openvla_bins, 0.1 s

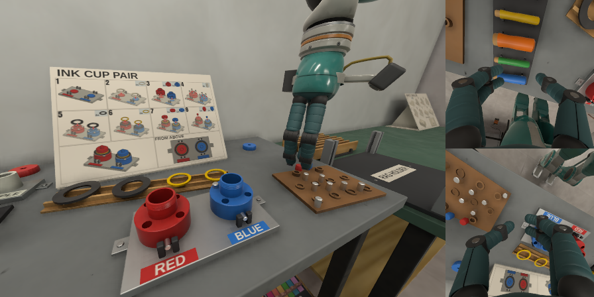R 133 12 251, -4 95 30, -61 21 -76, 17, tips 0 -18 145, 12 17 147, -12 16 146. L -342 65 101, -2 94 33, 76 -20 62, 53, tips 0 36 146, 12 -35 146, -12 -35 146. Base. Head -23 20. Camera 210, 0 -94 -34

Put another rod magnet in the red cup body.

139 135 130 128 128 128 35 128 128 128 128 128 128 128 128 128 128 128 128 128 128 128 108 128 128 128 128 128 128 128 128 128 128 128 128 128 128
